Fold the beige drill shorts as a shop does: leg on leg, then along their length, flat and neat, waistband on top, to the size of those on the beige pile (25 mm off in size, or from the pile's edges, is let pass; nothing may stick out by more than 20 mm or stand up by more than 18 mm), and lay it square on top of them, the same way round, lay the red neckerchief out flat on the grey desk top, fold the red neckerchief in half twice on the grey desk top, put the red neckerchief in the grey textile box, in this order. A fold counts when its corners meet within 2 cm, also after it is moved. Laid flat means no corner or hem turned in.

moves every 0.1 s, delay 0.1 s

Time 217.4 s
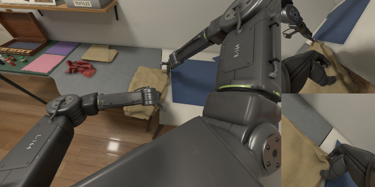C555 R555625389500600500519500598022t513515604i513564605m505537563r492534555l482533550e573523324 L526628322500600500449500414034t513484604i518437605m503437605r490437602l477435592e440578284 E474554

R500503499 L500503499e501508497
R499505499e506509502 L500505499e501513496
R499505498e509511501 L499506499e501515494
R500506498e508511501 L499506499e501514495
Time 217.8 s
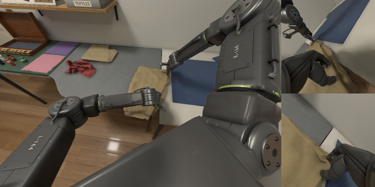C555 R555627389500600500520500598022t513515604i513564605m505537563r492534555l482533550e574524324 L526629322500600500449500414034t513484604i518437605m503437605r490437602l477435592e440580283 E474554

R500506499 L500506499e501514494
R500506499 L500506499e502513494
R499506499 L500507499e502513494
R499506499 L500507499e502511495
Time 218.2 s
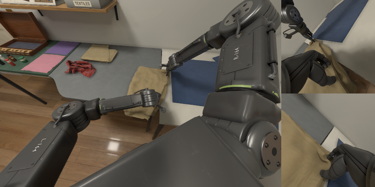C555 R555629389500600500519500598022t513515604i513564605m505537563r492534555l482533550e576527324 L526631322500600500449500414034t513484604i518437605m503437605r490437602l477435592e441585281 E474554

R500506498 L499507499
R500506498 L499507499
R500497499 L500499499
hold
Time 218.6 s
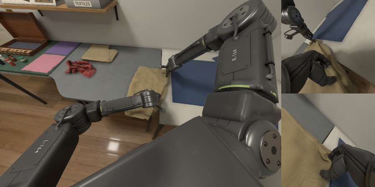C555 R555631389500600500519500598022t513515604i513564605m505537563r492534555l482533550e576529326 L526632323500600501449501414034t512484604i518437605m503438605r490437602l477435592e441587280 E474554

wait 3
Lm500499501
hold
Lm501499501
hold
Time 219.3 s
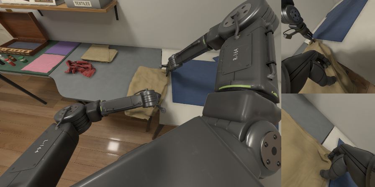C555 R555630389500600500520500598022t513515604i513564605m505537563r492534555l482533550e576528325 L526632322500600500449500414034t512484604i518437605m504438606r490437602l477435592e441587280 E474554

L499500498
R500500499 L499501498
R500501499 Lm500499500
R500502499 L500502499
R500502499 Li500501500
R500502499 Lt500500501m499499500
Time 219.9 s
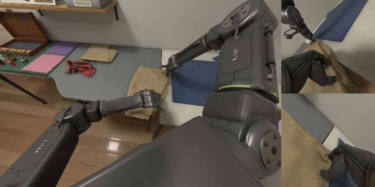C555 R555631389500600500519500598022t513515604i513564605m505537563r492534555l482533550e576529325 L526632322500600500449500414034t513484604i518437605m504437605r490437602l477435592e441587280 E474554

R500502499
hold
Lt501500500
Rt500499500
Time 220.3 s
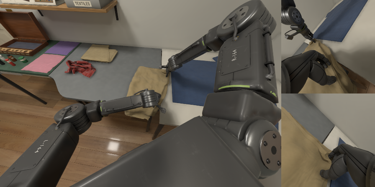C555 R555632389500600500520500598022t513515604i513564605m505537563r492534555l482533550e576530325 L526632322500600500449500414034t512484605i518437605m503437605r490437602l477435592e441587280 E474554

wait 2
Lt500494499i500505500m500504500r500505500l500504500
Ll500505500
Rt499500500 Lt500494500i500505500m500505500r500505500l500505500
Li500506500m500505500r500505500l500505500
Lt501495500i500506500m500505500r500505500l500505500
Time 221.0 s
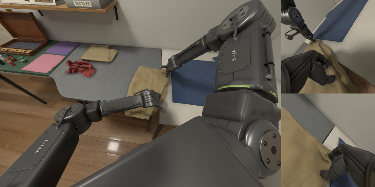C555 R555632389500600500520500598023t513515604i513564605m505537563r492534555l482533550e576530325 L526632322500600500449500414028t512480605i518440606m503441605r490442602l477440592e441587280 E474554

Lt501494499i500507499m500505500r500505500l500505500
Lt500493499i500508499m500505500r500505500l500505500
Li500508499m500505500r500505500l500505500
Lt500495500m500505500r500505500l500505500
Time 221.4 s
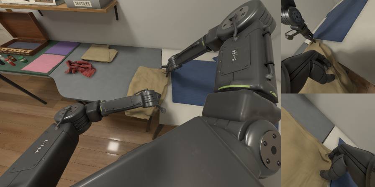C555 R555632389500600500520500598023t512515604i513564605m505537563r492534555l482533550e576530325 L526632322500600500449500414020t512477605i518444606m503446605r490448602l477446592e441587280 E474554

L499502498t501495500i500502499m500506500r500506500l500505500
Lt501494500m500506500r500506500l500505500
Lt500493500m500506500r500506500l500505500
Lt500492499i500501500m500506499r500506500l500505500
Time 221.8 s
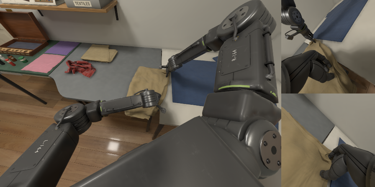C555 R555632389500600500520500598023t512515604i513564605m505537563r492534555l482533550e576530325 L526632322500600500449500414013t512475605i518445605m503452606r489455603l477452592e441587280 E474554

Rt500501501 Lt501497499m500507499r500505500l500505500
L499501499m501507499l500505500
Lt501496499m501503499r500500499l500502500
Rt500501500 L499502499t501484495i500506498m501504497r500496499l501497500
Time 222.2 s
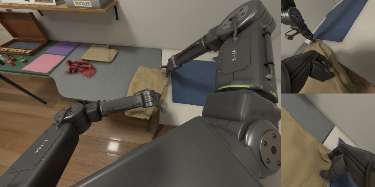C555 R555632389500600500520500598023t512515605i513564605m505537563r492534555l482533550e576530325 L526632322500600500449500414009t512473605i518446605m503456606r489461603l476459592e441587280 E474554

Lt503472489i499512496m501507496
Rt500501499 Lt505465481i499518493m501510494
hold
Rt500501499 Lm500512494
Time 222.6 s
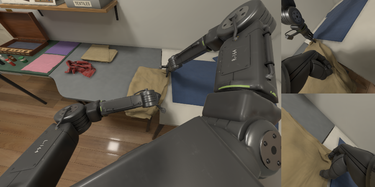C555 R555632389500600500520500598023t513515605i513564605m505537563r492534555l482533550e576530325 L526632323500600500449500414000t513463603i517451604m504455606r489457602l477456592e441587280 E474554

hold
L500501498r500501500
hold
hold
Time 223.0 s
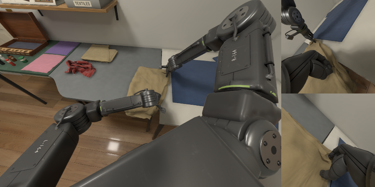C555 R555632389500600500520500598023t513515604i513564605m505537563r492534555l482533550e576530325 L526632322500600500449500414000t514462603i517451604m507455606r489457602l477456592e441587280 E474554

hold
hold
hold
hold
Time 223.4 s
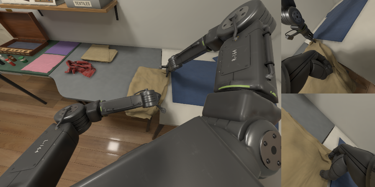C555 R555632389500600500520500598023t513515604i513564605m505537563r492534555l482533550e576530325 L526632322500600500449500414000t514462603i517451604m507455606r489458602l477456592e441587280 E474554

hold
L499502498
hold
hold
Rt499501501
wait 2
Rt500504500i500498500
R499498499t500508499i500495500
